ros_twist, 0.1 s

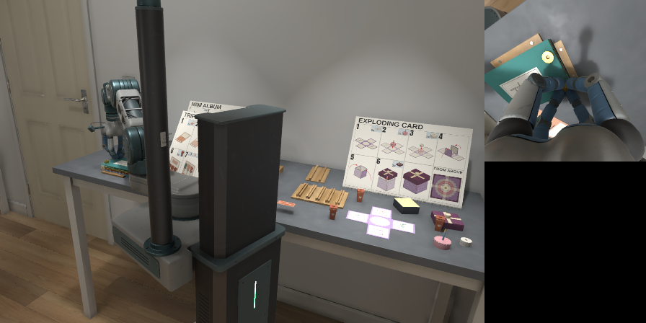R 721 -117 52, 0 0 -100, 63 -78 0, 10, tips 0 -14 157, 15 0 157, 0 15 157, -15 0 157. Base. Camera -690 555 557, 65 -68 -33, -72 -70 3

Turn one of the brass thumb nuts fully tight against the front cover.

twist: {linear: {x: 0.000, y: 0.000, z: 0.000}, angular: {x: 0.00, y: 0.00, z: 0.00}}
gripper: {position: 0.000}
thumb: {thumb_x: 0.000, thumb_y: 0.000, thumb_z: 0.000}
index: {index_x: 0.000, index_y: 0.000, index_z: 0.000}
middle: {middle_x: 0.000, middle_y: 0.000, middle_z: 0.000}
ring: {ring_x: 0.003, ring_y: 0.000, ring_z: 0.010}
cmd_vel: {linear: {x: 0.000, y: 0.000}, angular: {z: 0.00}}
